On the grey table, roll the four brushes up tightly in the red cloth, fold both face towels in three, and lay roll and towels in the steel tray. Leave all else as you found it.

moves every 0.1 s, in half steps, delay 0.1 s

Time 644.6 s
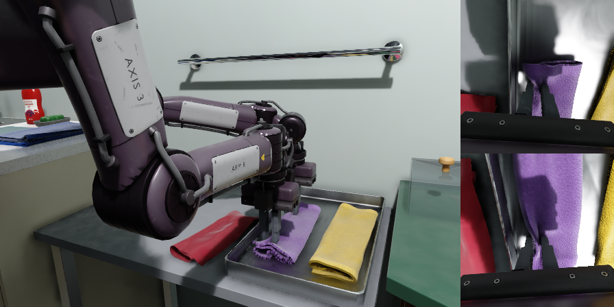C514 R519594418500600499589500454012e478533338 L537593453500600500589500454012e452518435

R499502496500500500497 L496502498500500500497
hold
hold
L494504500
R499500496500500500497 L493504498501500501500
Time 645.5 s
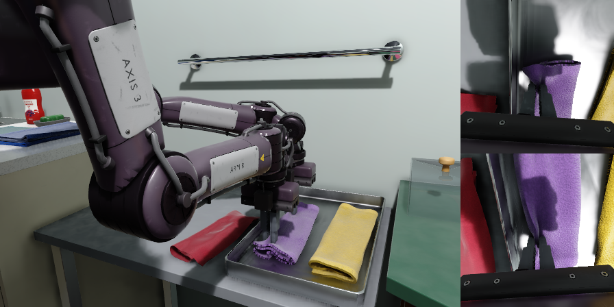C514 R519594418500600501589500454006e477534338 L536593453500600500589500454006e451518435

R500486497497500494500 L499488499497500494500
R500480497497500494500 L500482497497500494500
R500478497497500494500 L500478497497500494500
R501480499497500494500 L503476497497500494500
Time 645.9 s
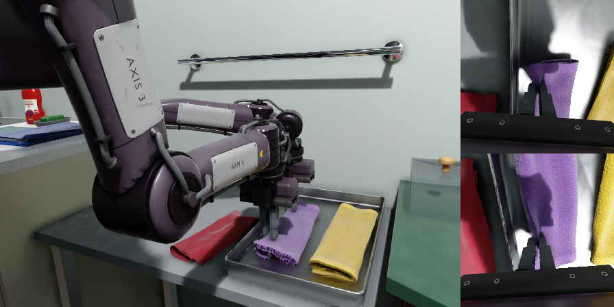C514 R519591417503600499589496454006e478534337 L536591452503600498589496454006e449520434

R503482497496500493500 L501482499497500494500
R503484497496500493500 L500484497496500493500
R500486497496500493500 L500484497497500491500
R500486497495500491500 L502484496497500491500
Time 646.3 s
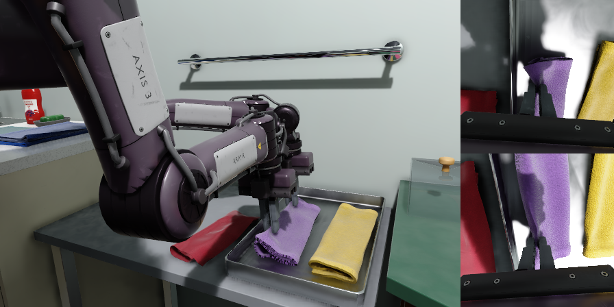C514 R520587417508600496588491454006e481533336 L537588452507600496588492454006e448522433

R502484496496500490500 L500486497495500491500
R503486497497500491500 L501486499495500491500
R501492499
R499498499499500499500
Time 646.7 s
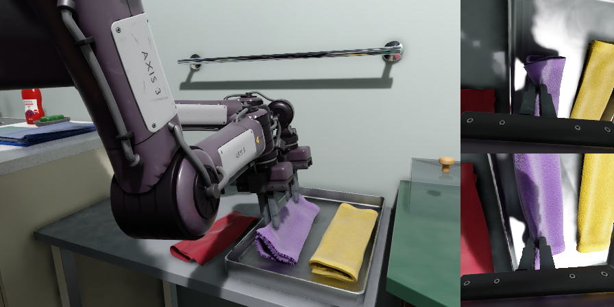C514 R521584417515599493588484454006e484533335 L538584452514599492588484454006e446523431

L499498499
hold
hold
hold
R491504503499500499500 L491504503500500497500
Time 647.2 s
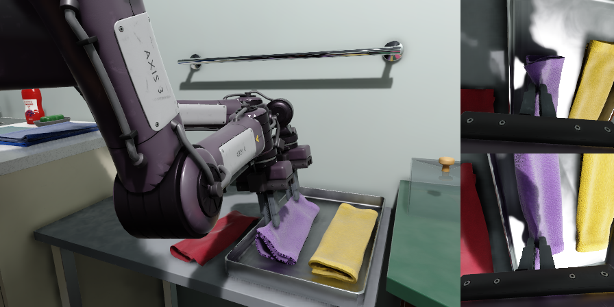C514 R521584417515599493587483454006e484533335 L538584452515599492587483454006e446523431

R484508507497500497500 L487508507499498496500
R483510508497500494500 L484510509497498494500
R486510508497500494500 L486510505497500494500
R487512504 L487510504
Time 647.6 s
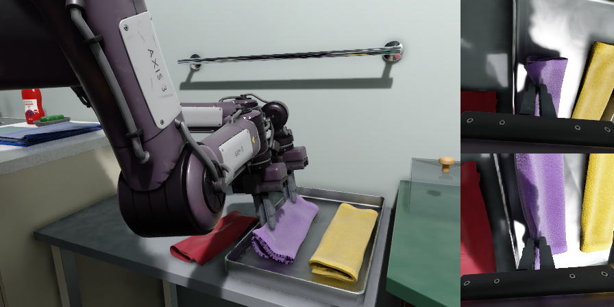C514 R518586418518598491587480455006e485532336 L536586453517598491587481455006e443525431

R489512502 L490510504
R490512504 L491512503
R491510503 L491512503
R493510501 L493510501501500499500
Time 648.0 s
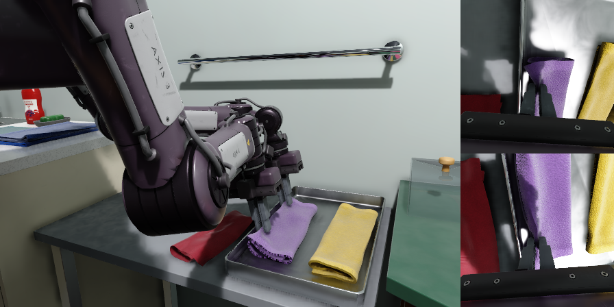C514 R516589419519598491587479455006e486532336 L534589454519598491587479455006e441526431

R493510501 L493508501
hold
R499500499 L499500499
hold
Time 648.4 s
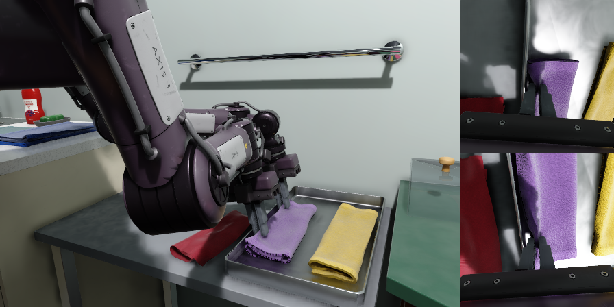C514 R515591420519598491587479455006e486532337 L533591455519598491587479455006e440527432

hold
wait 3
L501498499
hold
hold
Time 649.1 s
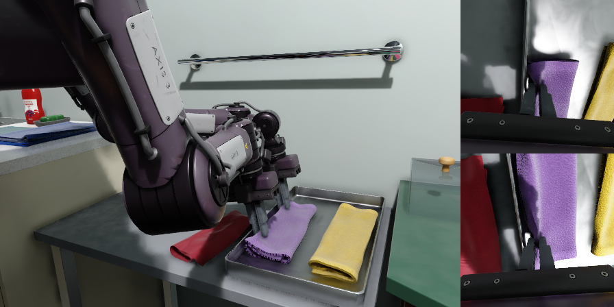C514 R515591420519598491587479455006e486532337 L533591455519598491587479455006e440526432

hold
R499498499500500500510 L496496498500500500510
R499496499500500500516 L496494498499500501516
R499494499 L497492497
R499492499 L499492499
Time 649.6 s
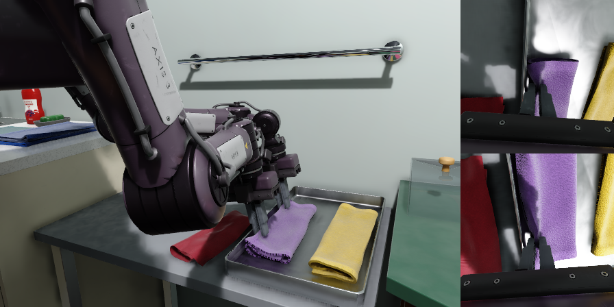C514 R515590420518598491587479455008e486532337 L533590455518598491587479455006e440526432

R497492500 L497492500
R497492500 L494492500
R497494500
hold
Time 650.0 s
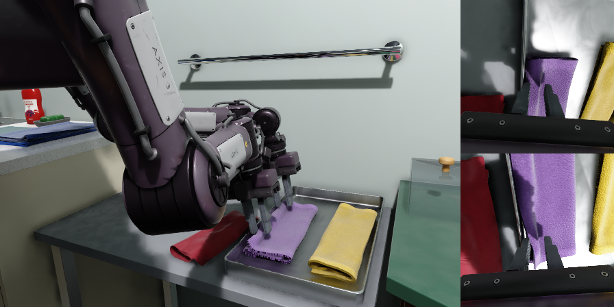C514 R515589420518598491587479455022e486532337 L533589455518598490587479455021e440526431

R499498499500500500508 L499498499500500500508
R499492499501500501500 L497492500501500501500
R497486500503500503500 L497484500503500503500
R494480500503500506500 L494478503503500506500
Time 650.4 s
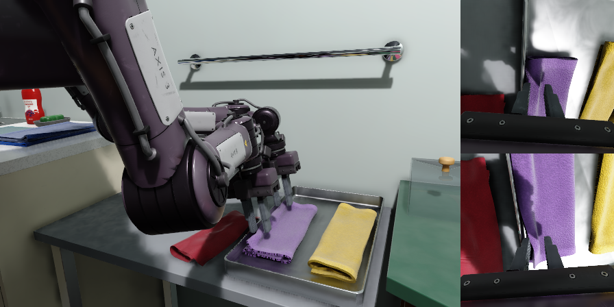C514 R515589420518598491587479455022e485532337 L532589455518598490587479455021e440526431

R492476500503500506500 L493474501503500506500
R493470501503500506500 L493470501503500506500
R494468500503500506500 L493468501503500506500
R497478500 L496476501
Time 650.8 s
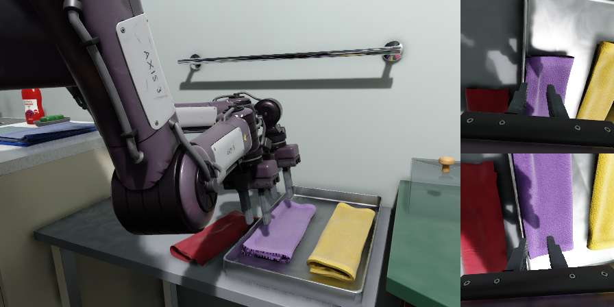C514 R514584421514599493588484455030e482533337 L531584455515599492588484455029e441526430

R497492500
L497498497
hold
L500500497
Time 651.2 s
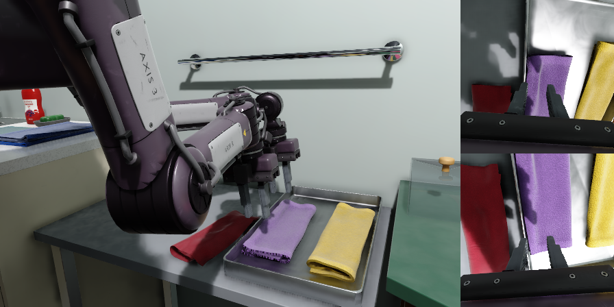C514 R513581421512599494588486454030e481533338 L531580456513599493588486455029e442526429

L511508495504500504500
L526516489507500510500
L531522490507500513500
L527524491507500513500
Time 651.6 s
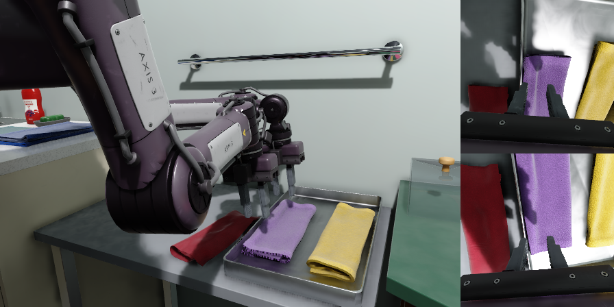C514 R513581421512599494588486454030e481533338 L533582455510599495588489454029e445524432

L519524493505500509500
L511524495504500504500
L507526496503500503500
L506524497
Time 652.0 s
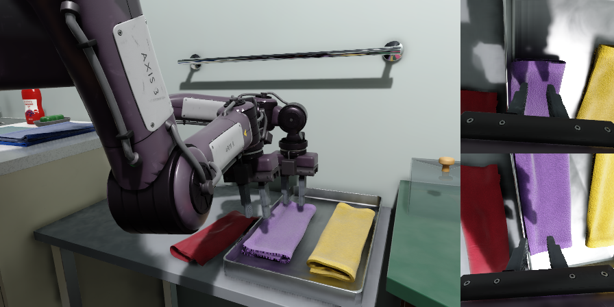C514 R513581421512599494588486454030e481533338 L539589453501600499589499454029e452517436

L504516499501500501500
hold
hold
R499498499
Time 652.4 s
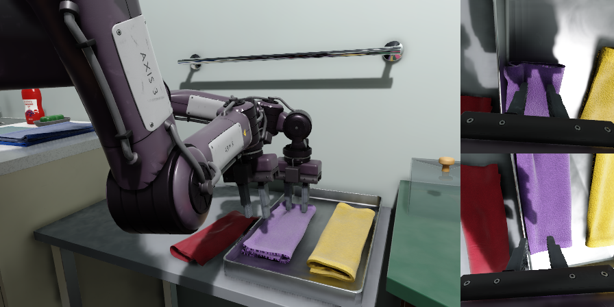C514 R513581421512599494588486454030e481533338 L540592453500600501589500454029e456514436

hold
L496504498
L496508498
L496510498
L494512497499502499500
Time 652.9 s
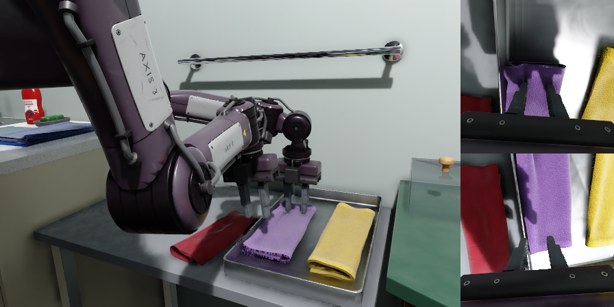C514 R513581421512599494588486454030e481533338 L540593453500600501589500454030e456514436

L497510497
hold
hold
hold
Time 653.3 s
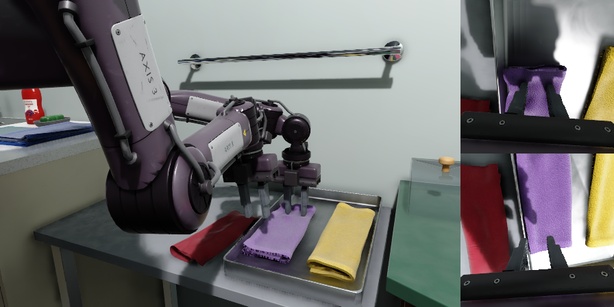C514 R513581421512599494588486454030e481533338 L540594453500600500588500453029e456514437

L502504496
L504504493
L507504490
L506504492
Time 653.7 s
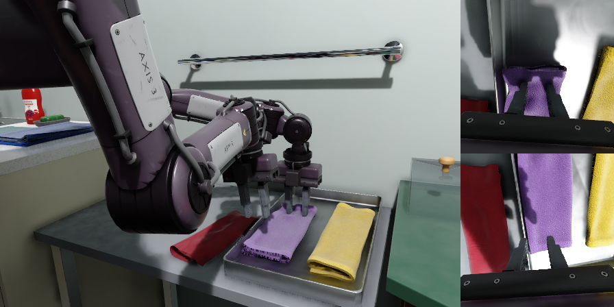C514 R513581421512599494588486454030e481533338 L541594453500600500588500453030e457513437

L504504493
L503504494
L502500496
L499496496
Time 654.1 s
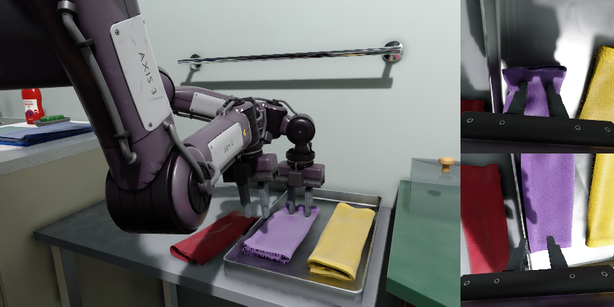C514 R513581421512599494588486454030e481533338 L542594452500600500588500453030e459511436

L497488497
L497480497
L494470497
L489460497
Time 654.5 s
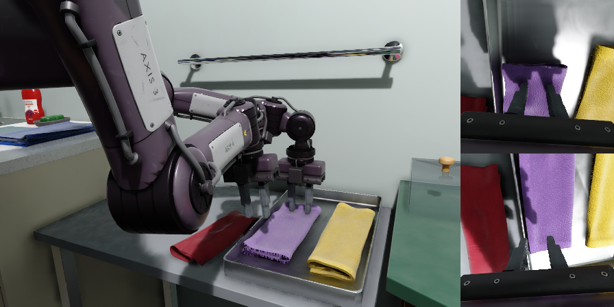C514 R513581421512599494588486454030e481533338 L542592452500600500588500453029e458513436

L484450498
L483446500
L487464501
hold
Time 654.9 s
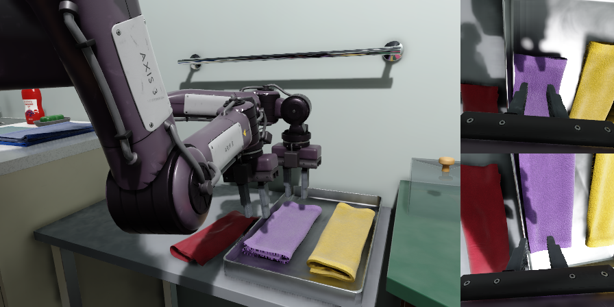C514 R513581421512599494588486454030e481533337 L539582452501600500588499453029e453517434

hold
hold
B499500501
B491502508
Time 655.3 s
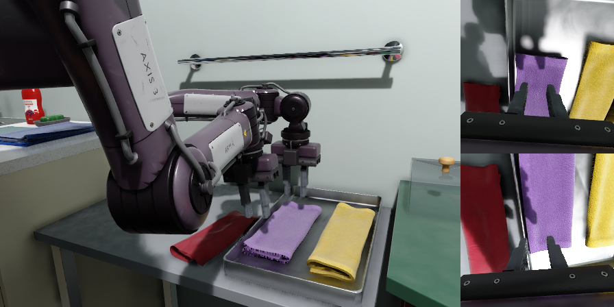C514 R513581421512599494588486454030e481533338 L539581452500600500588500453029e453517434

B476506520
L492494497 B462510533
B453512540
B453511540
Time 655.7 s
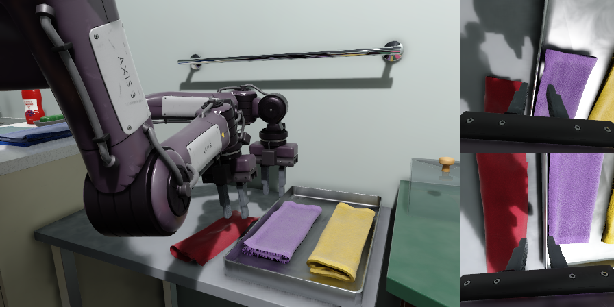C514 R502581423512599494590487459030e473533337 L526582455500600500591500458029e440518432

B461509533
B476506522
B492502508
hold
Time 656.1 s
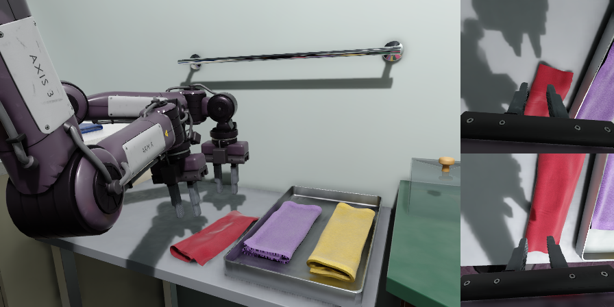C514 R476580424514599496594485469030e459533337 L497580459501600500595499468029e416517428

hold
hold
hold
hold
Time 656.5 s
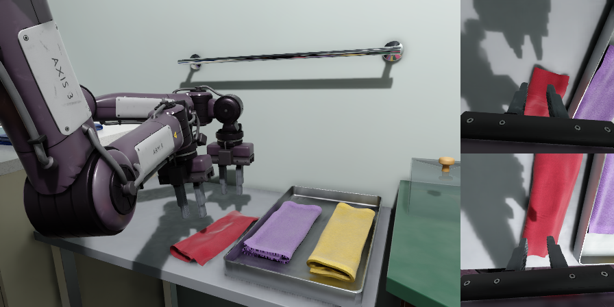C514 R479581425513599495594486469030e460533337 L500582460500600500595500468029e417517428

hold
hold
hold
hold
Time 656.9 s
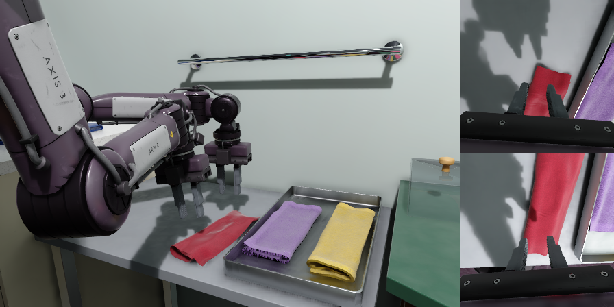C514 R478581424513599496594486469030e459533337 L498581459500600500595500468029e416517428

R492502491502508503510 L499500498500508500510
R484506484505514507500 L500504500500514500500
R483506482503516508500 L501504502500516500500
R483506482503518508500 L501504502500516500500
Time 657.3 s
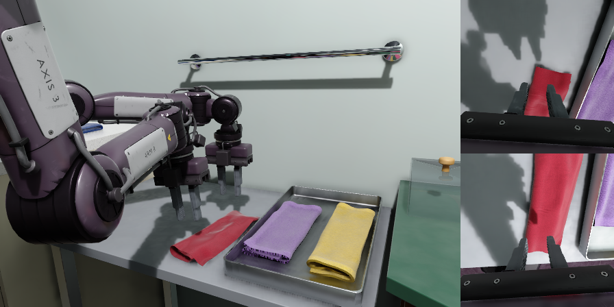C514 R476581423510599497592489464030e458534335 L499582459500600500593500463029e417517429

R484508484504518509500 L501506502500516500500
R485508481506516508500 L501506502500516500500
R483506482505516507500 L501504502500516500500
R484508484503516508500 L501504502502516499500
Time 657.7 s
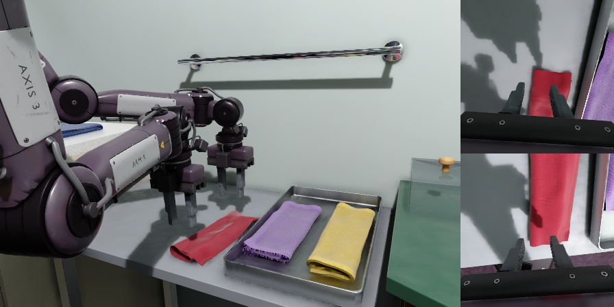C514 R473583419503600499587497450040e453535332 L500584460500600500587500450039e418515431

R492504491502510506500 L500502500502510499500
R497500495501504502500
R499498498
hold
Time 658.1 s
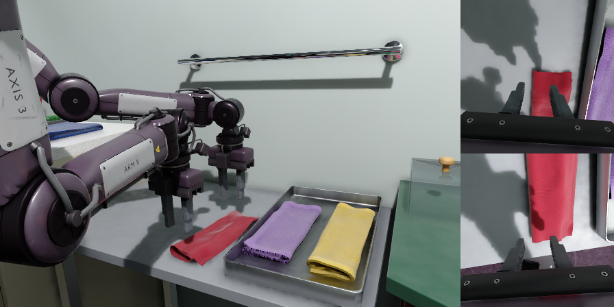C514 R471584417500600500583500445040e450535329 L500584461500600500584500445039e418514432

R499500498500500500496 L498500497
R500510500 L501508497
R498520501 L502518499498500501500
R497524502 L502522499
R497524502 L501524497
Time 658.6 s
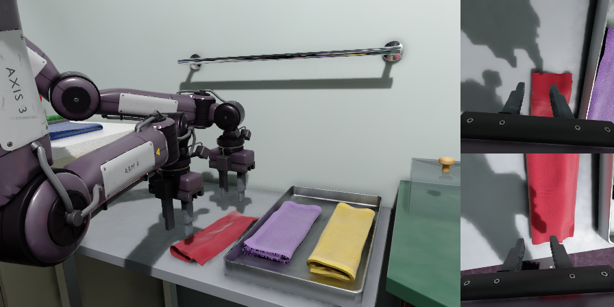C514 R471587418500600500583500445040e450535329 L500586461500600500584500445039e420513432

R498524501499500498500 L501522497
R498522501 L499520498
L499512498
R499504498
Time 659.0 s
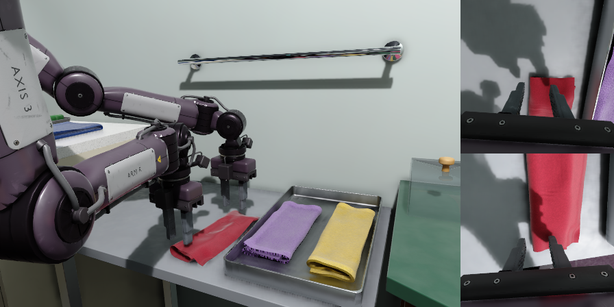C514 R471591418500600499583499445036e451535330 L501591460500600500584500445039e421510433

hold
hold
hold
hold
L494498499
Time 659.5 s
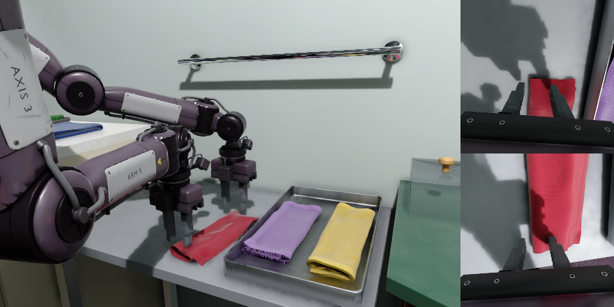C514 R471593418500600500583499445036e451535330 L501593461500600500584500445039e422510433

hold
hold
hold
R499500498 L499500498
R499506498 L499504498
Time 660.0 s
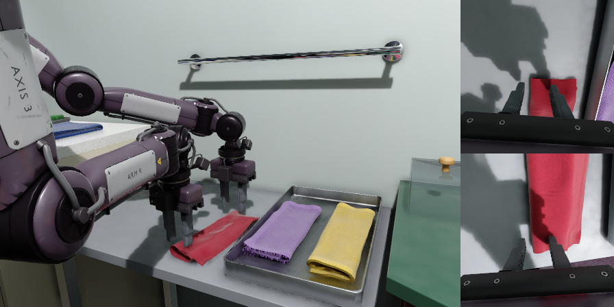C514 R471593418500600500583499445036e451535330 L501593461500600500584500445039e421511433

R499510498 L498508497
R500510500 L496508498
R498510501 L497508499502502499500
R497510499503498501500 L497508499
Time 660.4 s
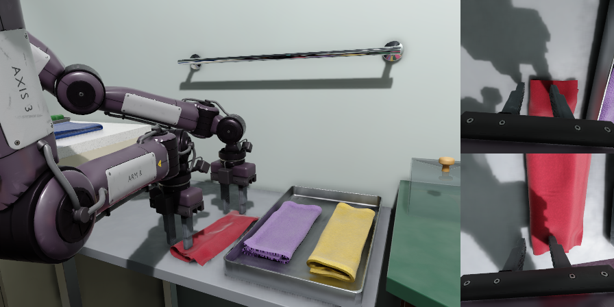C514 R471595418500600499583499445036e451535330 L501595461500600500584500445039e422510433

R499510498 L497510499
R501510497500500500500 L498508497
R499506498 L498506497
R497502499
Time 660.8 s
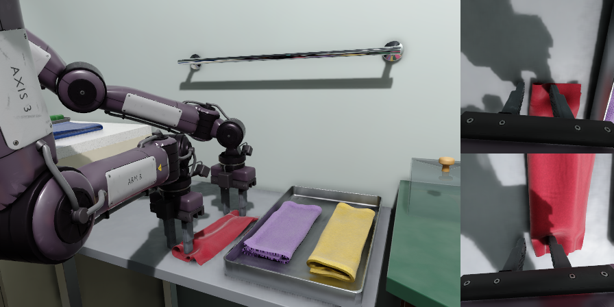C514 R471597419500600500584500445036e451535330 L501597461500600500583500444039e423509433

hold
hold
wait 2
R499490498 L498490497
R499478498 L498480497
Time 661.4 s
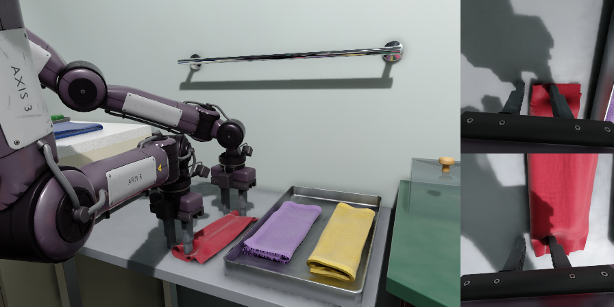C514 R470597419500600500584500445036e451535330 L501597461500600500583500444039e423508433

R499472498 L498472497500498500500
R498472497 L496472498
R499472496 L496474498
R501474497 L499474498
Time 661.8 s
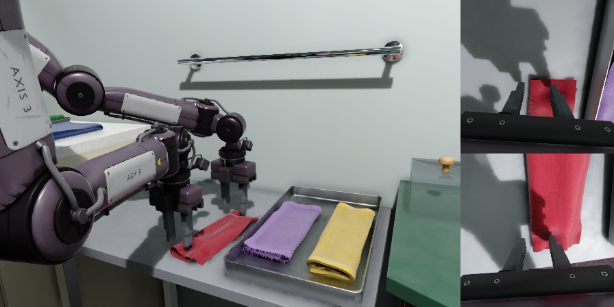C514 R470592419500600500584500445036e451535330 L501593461500600500583500445039e421510433

R500484500
L499494498
hold
Re496498512
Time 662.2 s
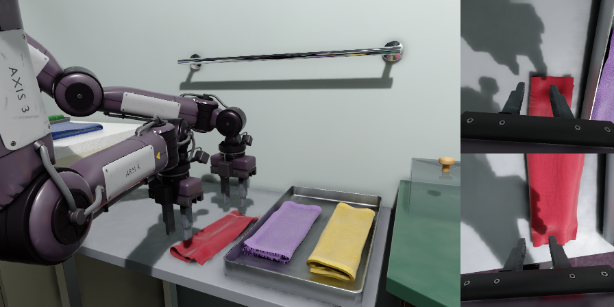C514 R471589418500600500584500445036e450535330 L501590461500600500584500445039e421511433

R502494496500500500496 L499492498500498500496
R506484491 L504482495500494500500
R510476486 L512474492500492500500
R518474480 L518472490500490500500
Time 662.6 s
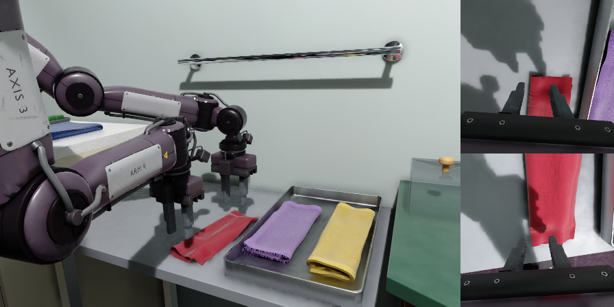C514 R471587418500600500584500445035e450535330 L502588461500600500585500447039e421511433

R525476473500502500496 L525472490500490500496
R529478468 L531474489500492500500
R535478466500500500496 L536474485500492500496
R538478464 L540472485500490500500
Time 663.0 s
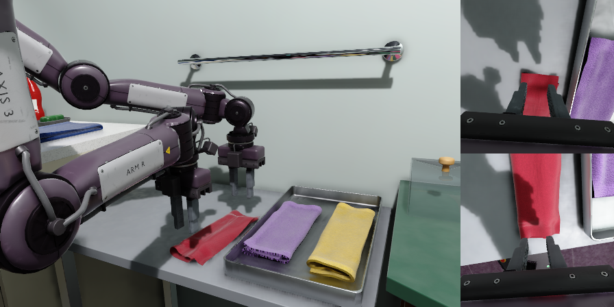C514 R477582413500600500583500444028e447535328 L507583459500600500588500453032e426506432

R530482470500500500496 L531478489502492499496
R513490484
R501498494499500498496 L498496497500500500496
hold
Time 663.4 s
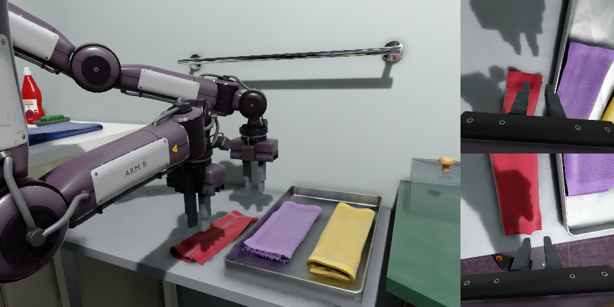C514 R483579407499600500583501445020e445535326 L514579457500600500590500457024e432499431

hold
hold
hold
hold
L493498497500500500497
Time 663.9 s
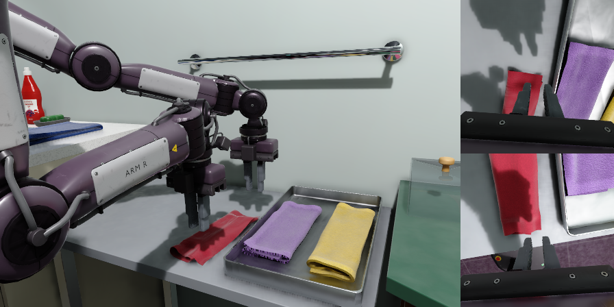C514 R483579407500600500583500445016e446535326 L514579457500600500590500457020e432498431

R498498501
hold
L494496499
hold
